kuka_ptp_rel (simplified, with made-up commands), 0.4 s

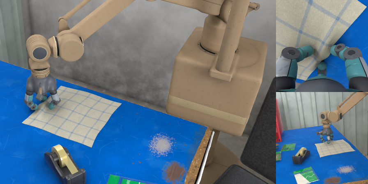R joints -44 75 127 1 90 42, 543 503 739, -1 1 -100, 100 4 -1, 44, tips 0 -32 119, 28 16 119, -29 17 119. Torso joints 68. Camera -70 1281 1472, 26 -78 -57, -92 -37 9

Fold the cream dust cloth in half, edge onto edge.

PTP_REL {A1 -0.21, A2 -0.46, A3 0.66, A4 0.00, A5 0.00, A6 0.20}
GRIP(32.8)
SET_thumb({thumb_x 0.0, thumb_y 3.7, thumb_z 0.7})
SET_index({index_x -3.8, index_y -2.2, index_z 0.1})
SET_middle({middle_x 2.5, middle_y -1.5, middle_z 0.0})
